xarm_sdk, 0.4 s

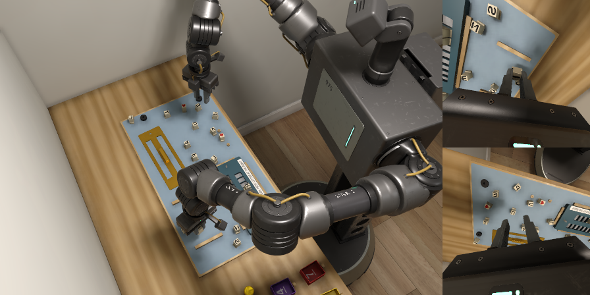R 422 -330 991, 0 0 -100, -58 81 0, 31. L 573 77 906, 0 0 -100, 92 39 0, 16. Base. Camera 655 539 2061, -18 -51 -84, -94 34 -1
right.set_servo_cartesian([421.8, -329.6, 991.2, 179.9, 0.2, -144.6])
right.set_gripper_position(237)
left.set_servo_cartesian([573.1, 77.0, 906.3, 179.9, -0.2, 112.9])
left.set_gripper_position(122)
base.move(0.0, 0.0, 0.0)

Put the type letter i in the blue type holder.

right.set_servo_cartesian([421.5, -329.6, 991.3, 179.9, 0.3, -144.6])
left.set_servo_cartesian([480.8, 39.8, 908.0, 180.0, -0.4, 104.6])
left.set_gripper_position(0)
base.move(-0.1, 0.0, 0.0)
